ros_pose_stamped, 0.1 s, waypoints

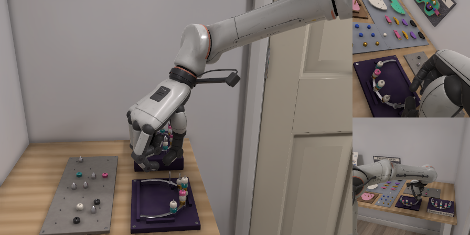R 511 -301 56, 0 -1 -100, 95 31 0, 3, tips 24 49 155, 25 85 157, 9 61 104, -14 59 91, -30 55 83. Base. Camera 737 351 440, -35 -87 -36, -93 37 1
pose: {position: {x: 0.5107, y: -0.3013, z: 0.0558}, orientation: {x: 0.585, y: 0.811, z: -0.002, w: 0.003}}
gripper: {position: 0.0028}
thumb: {thumb_x: 0.0239, thumb_y: 0.0489, thumb_z: 0.1547}
index: {index_x: 0.0252, index_y: 0.0848, index_z: 0.1571}
middle: {middle_x: 0.0086, middle_y: 0.0611, middle_z: 0.1043}
ring: {ring_x: -0.0142, ring_y: 0.0592, ring_z: 0.0915}
little: {little_x: -0.0305, little_y: 0.0549, little_z: 0.0830}
base: {forward: 0.0000, left: 0.0000, turn_left: 0.000}

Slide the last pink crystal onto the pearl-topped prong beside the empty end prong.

pose: {position: {x: 0.5355, y: -0.3248, z: 0.0567}, orientation: {x: 0.568, y: 0.823, z: -0.002, w: 0.003}}
gripper: {position: 0.0027}
thumb: {thumb_x: 0.0240, thumb_y: 0.0492, thumb_z: 0.1547}
index: {index_x: 0.0249, index_y: 0.0842, index_z: 0.1568}
middle: {middle_x: 0.0083, middle_y: 0.0615, middle_z: 0.1049}
ring: {ring_x: -0.0140, ring_y: 0.0586, ring_z: 0.0920}
little: {little_x: -0.0301, little_y: 0.0548, little_z: 0.0835}
base: {forward: 0.0005, left: -0.0002, turn_left: 0.000}
